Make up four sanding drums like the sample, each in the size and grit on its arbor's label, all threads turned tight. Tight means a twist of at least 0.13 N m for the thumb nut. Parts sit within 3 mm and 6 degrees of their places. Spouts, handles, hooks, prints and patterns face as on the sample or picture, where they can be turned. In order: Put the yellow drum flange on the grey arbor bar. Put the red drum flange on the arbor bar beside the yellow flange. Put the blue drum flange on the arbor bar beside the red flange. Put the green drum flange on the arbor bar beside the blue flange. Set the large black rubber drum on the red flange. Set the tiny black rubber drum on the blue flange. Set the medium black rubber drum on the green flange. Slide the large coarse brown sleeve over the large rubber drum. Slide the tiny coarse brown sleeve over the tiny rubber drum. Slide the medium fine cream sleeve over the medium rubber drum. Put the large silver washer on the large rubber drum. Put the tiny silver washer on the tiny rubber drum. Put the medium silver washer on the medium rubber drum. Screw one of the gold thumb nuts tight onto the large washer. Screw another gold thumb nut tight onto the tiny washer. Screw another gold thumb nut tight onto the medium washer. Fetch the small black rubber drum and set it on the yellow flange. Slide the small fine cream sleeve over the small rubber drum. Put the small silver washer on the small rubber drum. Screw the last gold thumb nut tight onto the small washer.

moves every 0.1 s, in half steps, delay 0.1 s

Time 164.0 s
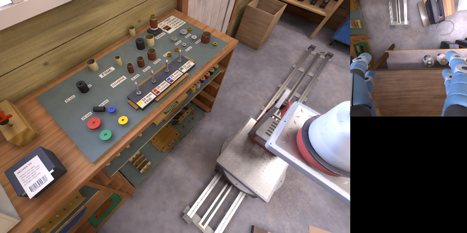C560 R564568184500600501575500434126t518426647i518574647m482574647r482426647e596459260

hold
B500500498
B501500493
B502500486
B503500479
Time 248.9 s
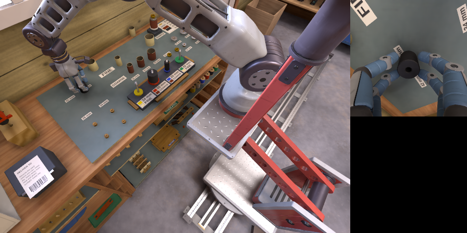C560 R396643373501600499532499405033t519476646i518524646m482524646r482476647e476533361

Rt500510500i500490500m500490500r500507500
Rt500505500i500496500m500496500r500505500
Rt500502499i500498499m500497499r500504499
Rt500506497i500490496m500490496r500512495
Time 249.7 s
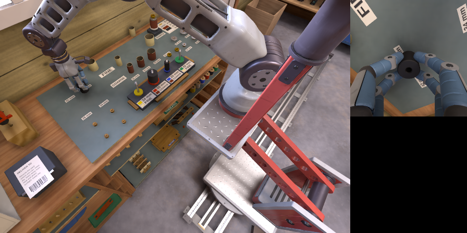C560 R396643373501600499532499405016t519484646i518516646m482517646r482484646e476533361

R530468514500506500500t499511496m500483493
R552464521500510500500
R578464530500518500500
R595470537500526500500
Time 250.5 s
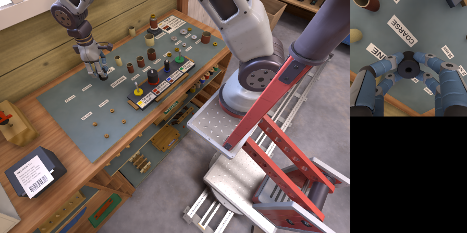C560 R423631384500600499508499400015t519485646i518516645m482516645r482484646e495511366

R604476542500528500500
R604478542500530500500
R604478542502530499500
R603478541500528497500
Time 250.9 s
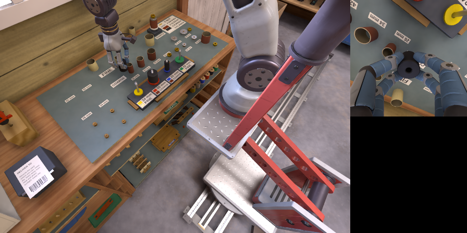C560 R445627392500600499486499401015t519485646i518516645m482516645r482484646e511500369

R603476541499528498500
R604478542499530498500
R604478542502530499500
R604478542502530499500
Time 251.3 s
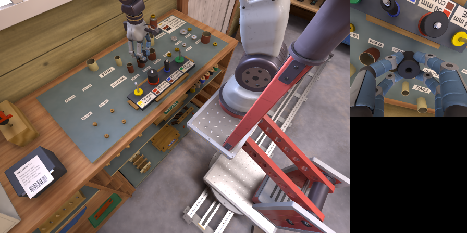C560 R468622401500600499465499406015t519485646i518516645m482516645r482484646e526492370

R604478542502528499500
R604480542500528497500
R598482538500526497500
R587486534500524500500
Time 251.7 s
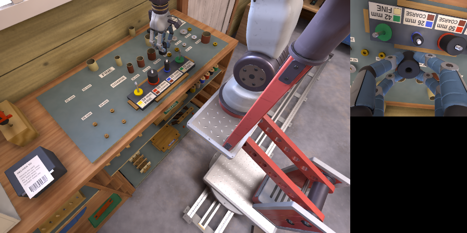C560 R490618410500600499446499416015t519485646i518516645m482516645r482484646e541487369

R567492527500518500500
R549500521500514497500
R529504512500508497500
R515504505
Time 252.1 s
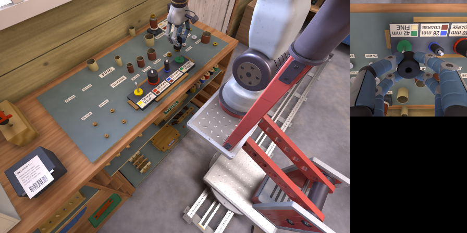C560 R505616416500600499435499424015t519485646i518516645m482516645r482484646e549485368

R504502502
hold
hold
hold
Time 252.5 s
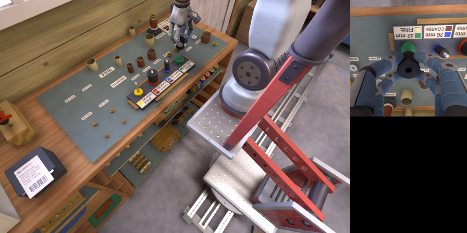C560 R507617417500600499434499425015t519485646i518516645m482516645r482484646e549485369

R500502500
R501506502
R501510502
R498510501
R498508501
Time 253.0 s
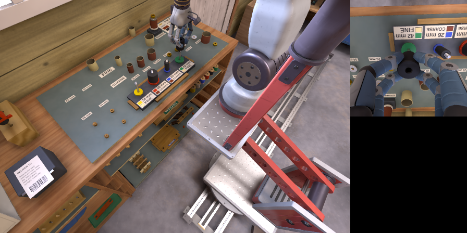C560 R507618417500600499434499425015t519485646i518516645m482516645r482484646e548485370

R500508500
R502508499
R500508500
R500506500
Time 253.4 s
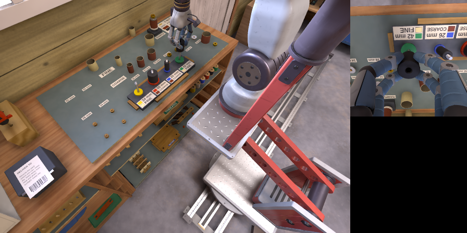C560 R507620417500600499434499425015t519485646i518516645m482516645r482484646e547486371

hold
hold
hold
R500510500
R500524500
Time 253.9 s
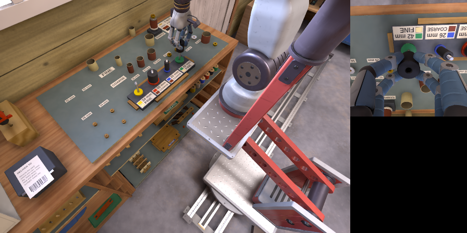C560 R507621417500600499434499425015t519485646i518516645m482516645r482484646e547486371

R500538500i501483493m501483493r501517493
R500544500
R500544500
R500538500
